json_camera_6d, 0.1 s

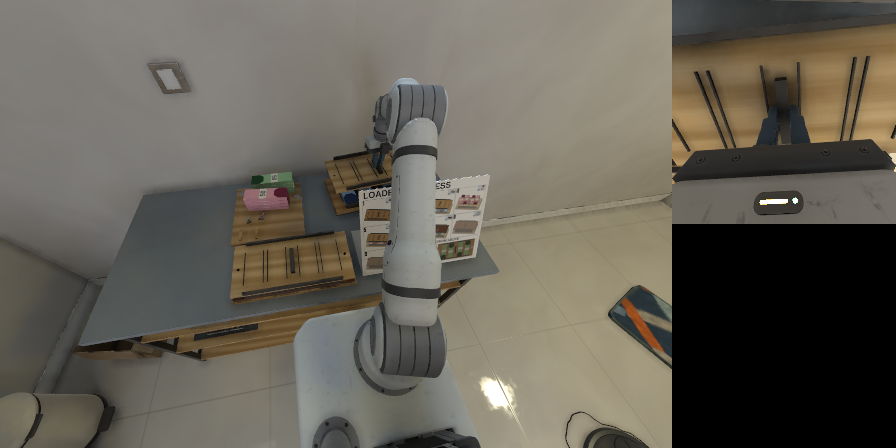R 167 -242 937, 0 59 80, 96 -22 16, 13. Base. Head -10 53. Camera 755, 0 -60 -80
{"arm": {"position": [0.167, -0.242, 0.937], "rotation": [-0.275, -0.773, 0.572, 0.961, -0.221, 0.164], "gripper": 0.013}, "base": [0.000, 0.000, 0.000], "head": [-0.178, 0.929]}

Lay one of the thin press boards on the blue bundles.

{"arm": {"position": [0.167, -0.241, 0.938], "rotation": [-0.275, -0.773, 0.572, 0.961, -0.221, 0.164], "gripper": 0.000}, "base": [0.000, 0.000, 0.000], "head": [-0.178, 0.929]}
